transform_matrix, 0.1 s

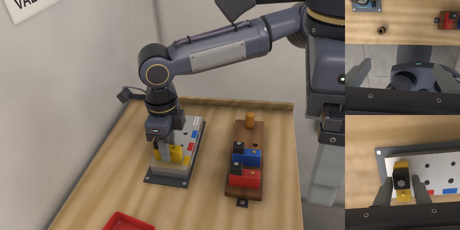R 627 -32 64, 1 0 -100, 7 -100 0, 34. L 358 179 329, 0 0 -100, 0 -100 0, 110. Base. Camera 404 423 540, 32 -74 -60, -94 -33 -10
right matrix: 0.997 0.073 0.005 0.627 0.073 -0.997 0.003 -0.032 0.006 -0.002 -1.000 0.064; gripper: 0.034
left matrix: 1.000 0.000 -0.001 0.358 0.000 -1.000 0.000 0.179 -0.001 0.000 -1.000 0.329; gripper: 0.110
base: 0.000 0.000 0.000

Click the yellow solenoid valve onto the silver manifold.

right matrix: 0.997 0.074 0.002 0.626 0.074 -0.997 0.002 -0.032 0.002 -0.002 -1.000 0.063
left matrix: 1.000 0.000 -0.001 0.358 0.000 -1.000 -0.001 0.179 -0.001 0.001 -1.000 0.329
